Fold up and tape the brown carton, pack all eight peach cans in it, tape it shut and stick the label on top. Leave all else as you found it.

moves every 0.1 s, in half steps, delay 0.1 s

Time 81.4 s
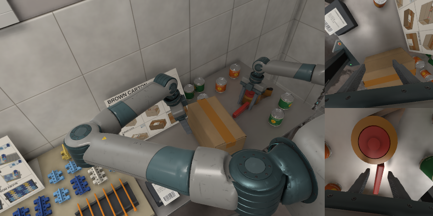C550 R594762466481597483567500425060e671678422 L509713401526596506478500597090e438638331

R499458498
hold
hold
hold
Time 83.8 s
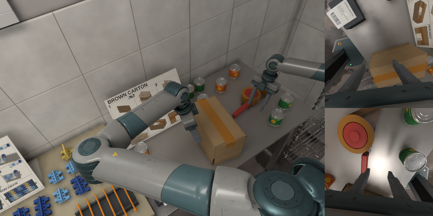C550 R604755454480597483566500425060e681676411 L518713389526596506478500598090e447638320

hold
hold
hold
R464474481496508486500 L498518525487496506470
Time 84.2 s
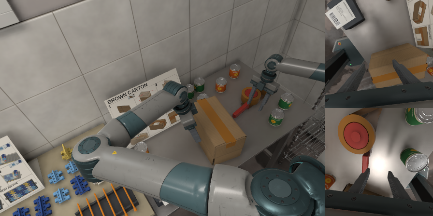C550 R603755454481597483566500425060e681676411 L517713390526596506478500598090e447638320

R427452466491518473500 L492540556473494509500
R390432453486524464500 L487560582462490512500
R381426451485526460500 L482564590458490513500
R380422445483526459500 L485562585459490515500
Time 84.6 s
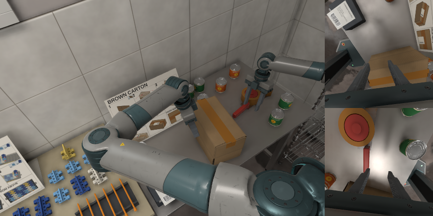C550 R595750450489597480560490421060e670673414 L516718397522597495476510596060e452640332

R383420442483526459500 L488556578460490515500
R394424443482524463500 L492550570464490514500
R408434450484522469500 L492542562470492512500
R439456465488514478500 L497530542480494510500
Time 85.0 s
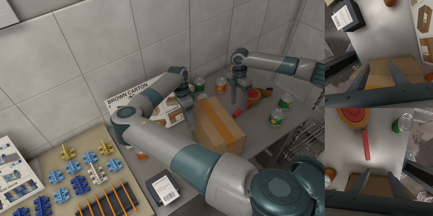C550 R575738442507595471543471415060e643666416 L513728411517595473469531590060e467644353

hold
R494490491
hold
L501496498
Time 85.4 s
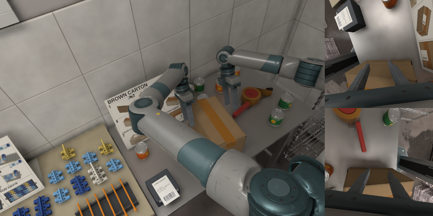C550 R567732438515593465535462414060e629662414 L513732416514593465465538586060e476647361

hold
hold
hold
R502500499 L500498500
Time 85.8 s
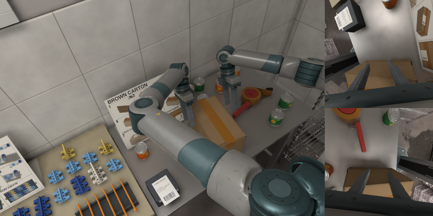C550 R567732438514593465535462414060e629662414 L513732416514593465465537586060e476647361

hold
hold
hold
R502530483 L516530490e512514505
R500564467 L528564480e518534506
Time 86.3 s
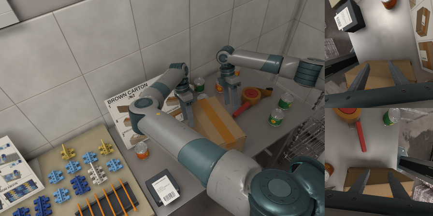C550 R567732438514593465535462414060e629662414 L512732416514593465465537586060e476647361

R497586457 L538586471e521548503
R495582458 L536584474e524550504
R491558467 L533558483
R487536474 L531536492
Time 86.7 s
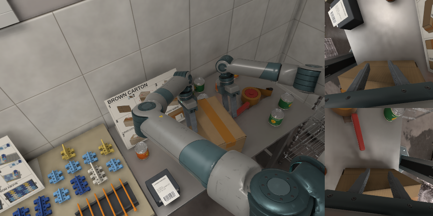C550 R566745433514593465535462414060e628670410 L517745413513593465465537586060e479654361

R483516482 L527514501
R482506486 L524504504
R487500491 L518500504
hold
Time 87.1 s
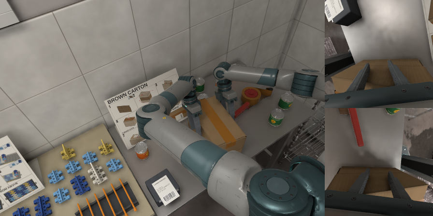C550 R564748430515593465535462414060e625671409 L521748413513593465465537586060e481656362

hold
R494474493512500505500e526494514 L513476501511500503500
R494452491523500510500e559492526 L514452498523500508500
R495430489535500515500 L514430498535500514500
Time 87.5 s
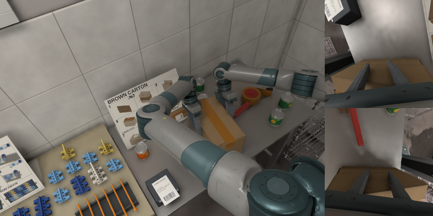C550 R563748430513594467535465413060e630671411 L521747413513594468465535587060e478654360

R495420483542500518500 L517420493540500518500
R497422480544500519500 L518422491544502517500
R497430482546500519500 L516430492544502519500
R495440483546500519500 L517442493544500519500
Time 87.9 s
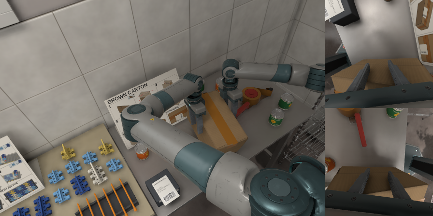C550 R564736429504599490537489408060e645669415 L522736412504599490463510592060e467645353

R494448485546498519500 L515450494544500519500
R494456485546498519500 L515456494544500519500e480482480
R495460483547498521500 L514460492546500519500e485488483
R495466483547500521500 L516466492546500519500
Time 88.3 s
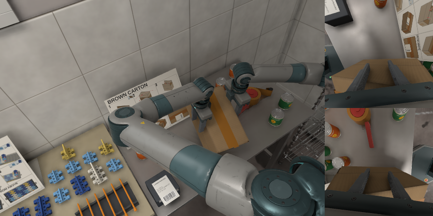C550 R564729428494599516537517409060e654669416 L522729410493598516463482591061e462642347

R495472483547500521500 L516474492544500519500
R496478485546500519500 L517480493544500519500
R496484485546498519500 L515486494544500519500
R496490485548498518500 L515492494546500519500
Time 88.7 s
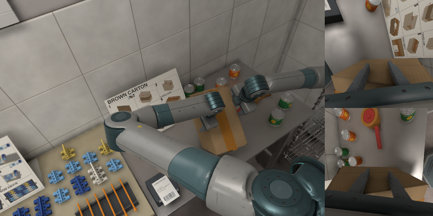C550 R565725426484590540534543416060e659672415 L523725409483590541466456583061e460645344

R496496485549500520500 L515496494546500519500
R496502485549500520500 L515502494547500521500
R496508485549500520500 L515508494547500521500
R496516485549500520500 L515518494547500521500e535576507
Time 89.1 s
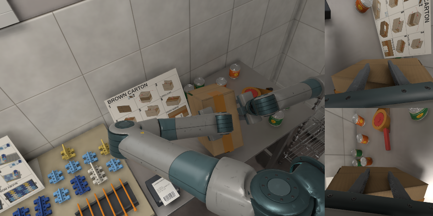C550 R566725425475574562528567431060e662678412 L523725408475574563472432568061e462655342

R496526485549500520500 L515528494546500519500
R496538485549500520500e496558462 L515540496546500519500
R496552485549498520500e495562456 L515552496546498519500
R503548487540498516500e500552463 L508550492540498516500e539596477
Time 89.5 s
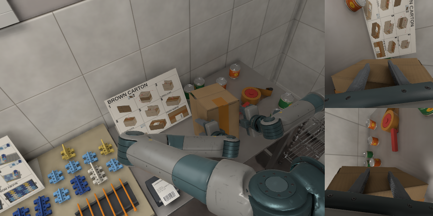C550 R566730424470555577520583449060e663685407 L524729407469555578479416551061e466664342

R518530489e515528477 L493530483522500511500e511564462
R527502493498500499500 L484502477496498499500
R531478494470500487500 L481478474468498488500
R527464491447500479500 L489464476447498479500
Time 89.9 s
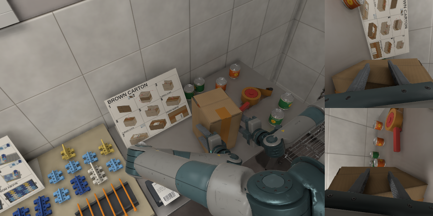C550 R569735423466542584516591461060e666689404 L523735404466542584484409539060e467674336

R520458489435500474500 L498460478435500474500e451394509
R511462489430500471500 L502462483431500473500e457384518
R505470495430500471500 L500470492430500471500e466382521
R502476499430500471500 L499476498430500471500e477392523
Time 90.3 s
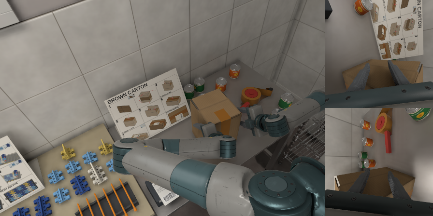C550 R571730422473569567526573436060e667681410 L521730402472569567475427564060e461661337

R499482502430500471500 L499480502430500471500
R499482502429500473500 L501480504430500471500
R500482500429500473500 L503480503430500469500
R499482498429500473500 L504480501430498469500
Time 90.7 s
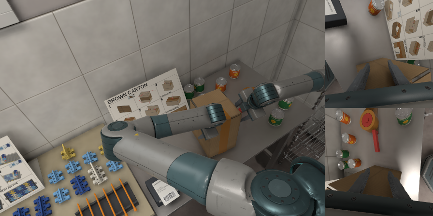C550 R571727423488594531536533413060e662669417 L520727402486594531465466588060e458643341

R500480494429500473500 L508478498430498469500
R498478492429500473500 L510476497430500471500
R497474488431500473500e415460508 L512472497430500471500
R493474489435500474500e409446508 L516472498435500472500
